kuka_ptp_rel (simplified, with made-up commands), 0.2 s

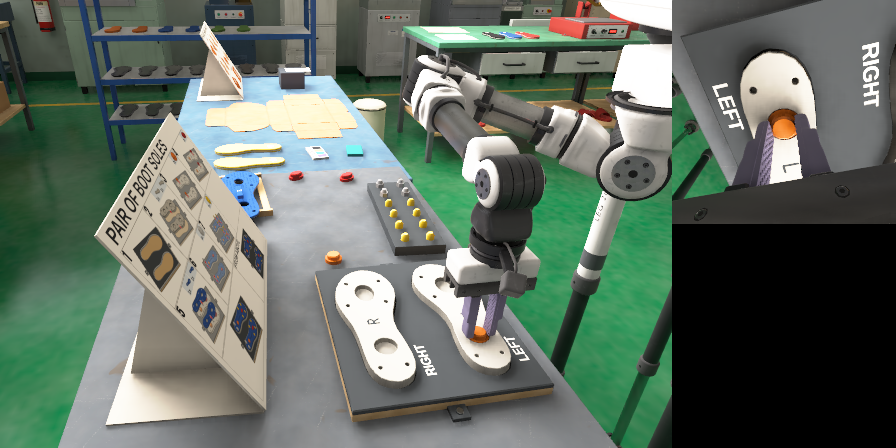R joints 36 105 -86 128 -76 84 0, 570 181 46, 0 0 -100, 100 1 0, 22. Torso joints 575. Base. Camera 875 689 510, -16 -86 -48, -98 18 2

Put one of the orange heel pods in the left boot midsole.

GRIP(34.3)
